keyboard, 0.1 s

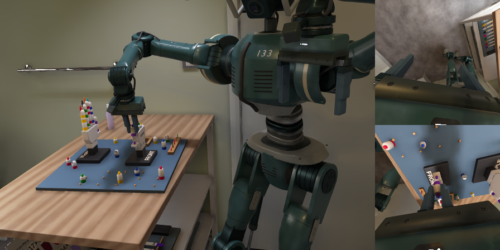R -221 394 1171, 4 96 27, -99 0 16, 16. L 214 180 627, 0 100 0, -58 0 81, 110. Base. Camera 552, -2 32 95, 100 7 0

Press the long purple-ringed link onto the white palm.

R> w1 x16
